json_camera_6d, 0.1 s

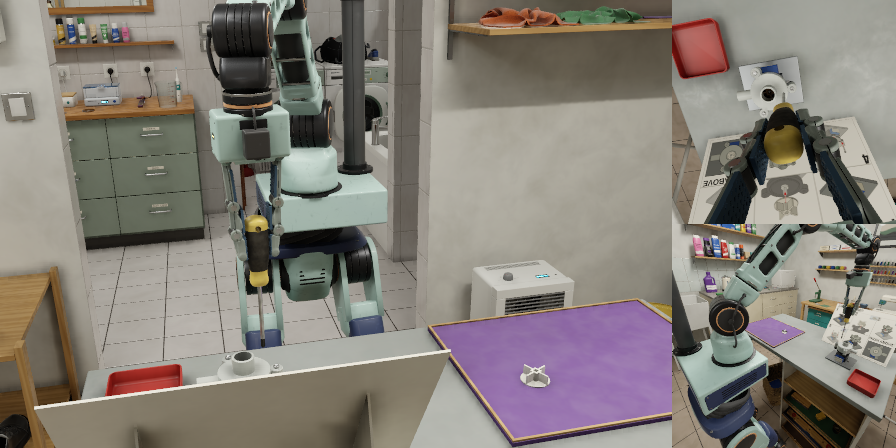R -109 24 919, 2 94 34, 95 -12 28, 30. Base. Camera 636, -2 -94 -34
{"arm": {"position": [-0.109, 0.024, 0.919], "rotation": [-0.309, -0.319, 0.896, 0.951, -0.124, 0.284], "gripper": 0.030}, "base": [0.000, 0.000, 0.000]}

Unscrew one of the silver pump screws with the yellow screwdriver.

{"arm": {"position": [-0.094, 0.035, 0.926], "rotation": [-0.310, -0.318, 0.896, 0.950, -0.123, 0.286], "gripper": 0.000}, "base": [0.000, 0.000, 0.000]}
